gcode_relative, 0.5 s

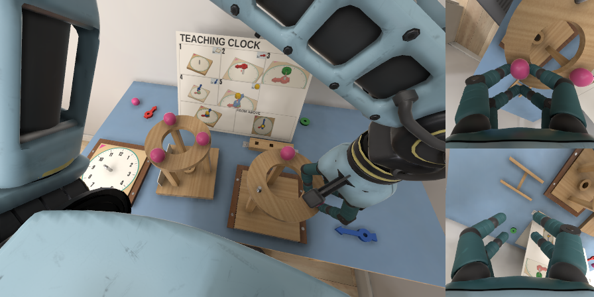R 483 -202 250, 0 0 -100, -66 75 0, 40, tips 18 -29 131, 19 28 131, -19 27 130, -19 -28 131. L 278 -116 201, 6 -6 -100, 67 75 -1, 21, tips 19 19 130, 19 -19 131, -19 -5 125, -19 5 125. Head 21 58. Camera 117 23 517, 49 19 -85, 36 -93 0

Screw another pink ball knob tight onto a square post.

T2 G91 G1 X-18.2 Y-1.5 Z-0.8 A0.4 B-0.3 C-62.5 S6.4
